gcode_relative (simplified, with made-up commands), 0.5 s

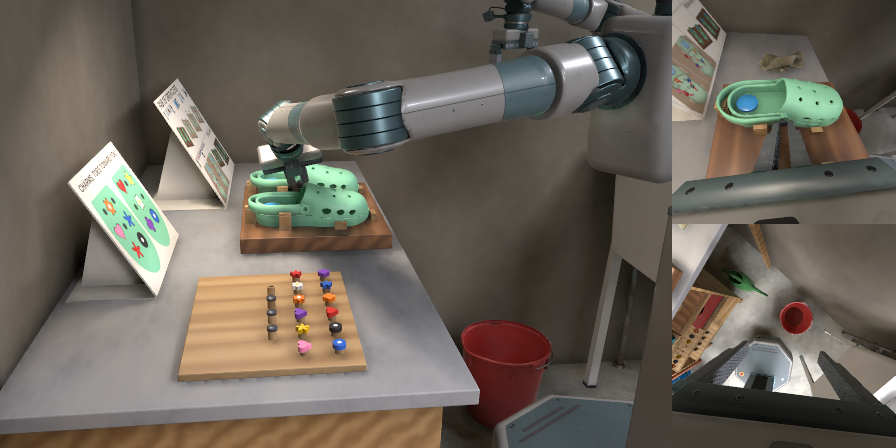R 506 -124 249, 0 0 -100, 0 -100 0, 128. L 606 481 80, 51 -51 -69, -54 -82 21, 15. Base. Camera -581 1277 501, 75 -57 -34, -60 -80 0

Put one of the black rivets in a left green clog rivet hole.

T1 G91 G1 X0.3 Y0.0 Z-0.1
T2 G91 G1 X-2.0 Y0.9 Z0.0 A0.0 B0.0 C0.0 S0.0
M100 (base) 0.1 0.0 -0.1
